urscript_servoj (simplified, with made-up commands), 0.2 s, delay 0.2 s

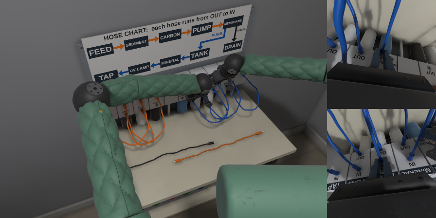R joints 111 54 -114 106 -104 60 -127, 857 -310 992, 50 4 -87, -7 100 1, 12. L joints 105 8 -112 91 -106 66 -86, 839 -170 931, 48 0 -88, -7 100 -4, 12. Torso joints 597. Camera -40 217 1827, 68 -18 -71, -28 -96 -3
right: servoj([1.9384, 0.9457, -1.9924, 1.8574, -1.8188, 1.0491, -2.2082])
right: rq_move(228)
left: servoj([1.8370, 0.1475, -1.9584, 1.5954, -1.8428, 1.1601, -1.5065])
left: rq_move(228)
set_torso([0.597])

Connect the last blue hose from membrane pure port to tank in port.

right: servoj([1.9183, 0.9237, -1.9951, 1.8201, -1.8616, 1.0041, -2.1958])
right: rq_move(254)
left: servoj([1.8272, 0.1341, -1.9833, 1.5490, -1.9113, 1.1233, -1.4964])
left: rq_move(255)
set_torso([0.598])
